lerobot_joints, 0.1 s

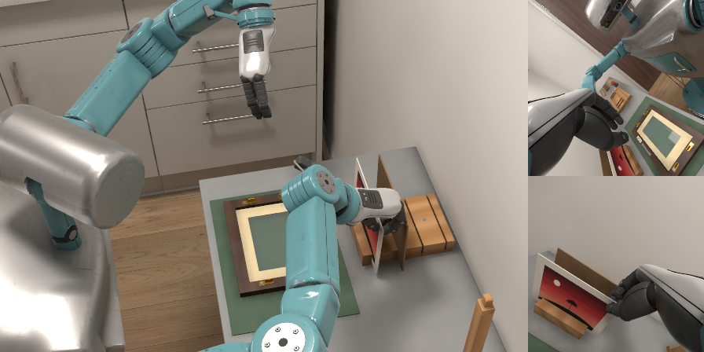R joints 124 12 -94 87 -120 74 -89, 661 28 127, 17 19 -97, 98 -10 15, 0, tips 15 41 124, 21 54 125, 4 54 125. L joints 118 51 -58 83 132 -100 -55, 507 232 266, 11 -19 -98, 26 95 -16, 16, tips 15 -32 124, 21 -62 126, 4 -62 125. Torso joints 121. Base. Camera 306 -767 1176, 13 67 -73, 97 -24 -4
{"right_j1.pos": 123.6, "right_j2.pos": 11.9, "right_j3.pos": -93.7, "right_j4.pos": 87.3, "right_j5.pos": -120.0, "right_j6.pos": 74.0, "right_j7.pos": -89.4, "right_grip.pos": 0, "right_thumb_x.pos": 14.9, "right_thumb_y.pos": 41.3, "right_thumb_z.pos": 124.0, "right_index_x.pos": 20.9, "right_index_y.pos": 53.7, "right_index_z.pos": 125.0, "right_middle_x.pos": 3.9, "right_middle_y.pos": 54.1, "right_middle_z.pos": 125.2, "left_j1.pos": 118.0, "left_j2.pos": 51.3, "left_j3.pos": -57.5, "left_j4.pos": 83.1, "left_j5.pos": 132.3, "left_j6.pos": -100.2, "left_j7.pos": -54.9, "left_grip.pos": 16, "left_thumb_x.pos": 15.3, "left_thumb_y.pos": -31.6, "left_thumb_z.pos": 124.4, "left_index_x.pos": 20.8, "left_index_y.pos": -62.1, "left_index_z.pos": 125.7, "left_middle_x.pos": 4.1, "left_middle_y.pos": -62.4, "left_middle_z.pos": 125.3, "t1.pos": 121.4, "forward.pos": 0.0, "left.pos": 0.0, "turn_left.pos": 0.0}

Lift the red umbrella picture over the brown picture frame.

{"right_j1.pos": 125.1, "right_j2.pos": 11.6, "right_j3.pos": -92.5, "right_j4.pos": 86.0, "right_j5.pos": -118.1, "right_j6.pos": 74.9, "right_j7.pos": -91.1, "right_grip.pos": 0, "right_thumb_x.pos": 15.9, "right_thumb_y.pos": 51.3, "right_thumb_z.pos": 120.2, "right_index_x.pos": 20.4, "right_index_y.pos": 48.2, "right_index_z.pos": 122.9, "right_middle_x.pos": 4.0, "right_middle_y.pos": 50.4, "right_middle_z.pos": 123.5, "left_j1.pos": 118.0, "left_j2.pos": 51.3, "left_j3.pos": -57.5, "left_j4.pos": 83.1, "left_j5.pos": 132.3, "left_j6.pos": -100.2, "left_j7.pos": -54.9, "left_grip.pos": 16, "left_thumb_x.pos": 15.4, "left_thumb_y.pos": -31.9, "left_thumb_z.pos": 124.6, "left_index_x.pos": 20.8, "left_index_y.pos": -62.0, "left_index_z.pos": 125.7, "left_middle_x.pos": 4.1, "left_middle_y.pos": -62.3, "left_middle_z.pos": 125.5, "t1.pos": 121.4, "forward.pos": -0.1, "left.pos": -0.2, "turn_left.pos": 0.0}
